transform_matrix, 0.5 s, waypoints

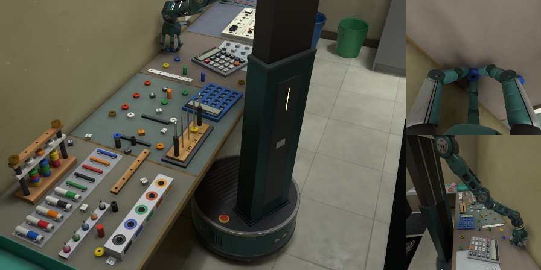R 576 36 16, 4 2 -100, -81 59 -2, 22, tips 0 -19 151, 16 9 151, -17 10 151. Base. Camera -1043 999 1008, 63 -45 -63, -58 -82 0
matrix: -0.586 -0.810 0.036 0.576 -0.810 0.587 0.019 0.036 -0.036 -0.018 -0.999 0.016; gripper: 0.022; thumb: 0.000 -0.019 0.151; index: 0.016 0.009 0.151; middle: -0.017 0.010 0.151
base: 0.000 0.000 0.000

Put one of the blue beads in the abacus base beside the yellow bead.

matrix: -0.586 -0.810 0.036 0.575 -0.810 0.587 0.019 0.036 -0.037 -0.018 -0.999 0.036; gripper: 0.007; thumb: 0.000 -0.008 0.146; index: 0.002 0.001 0.143; middle: -0.001 0.001 0.143
